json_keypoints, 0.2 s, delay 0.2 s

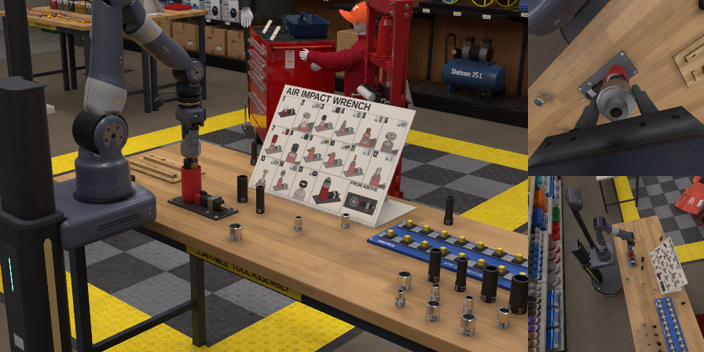R 354 -9 174, -1 0 -100, 36 93 0, 58. Base. Camera -1050 -1661 833, 68 66 -33, 70 -72 0
{"arm": {"points": [354.9, -8.6, 294.3, 340.2, -45.5, 174.4, 368.3, 27.8, 174.1]}, "base": [0.0, 0.0, 0.000]}

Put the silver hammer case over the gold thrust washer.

{"arm": {"points": [354.5, -8.7, 290.7, 341.7, -41.1, 170.8, 366.5, 23.0, 170.6]}, "base": [0.0, 0.1, 0.000]}
